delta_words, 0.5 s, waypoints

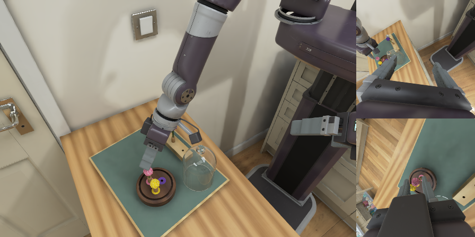R -88 528 360, -39 87 -29, 17 38 91, 34. L 275 352 298, -29 73 62, 93 37 0, 94. Camera 651, -1 71 70, 100 1 0

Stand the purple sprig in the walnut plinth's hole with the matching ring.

R right 45 up 46 away 75 tipaway 10 ccw 19 tipleft 7 open 3 L right 0 tipaway 0
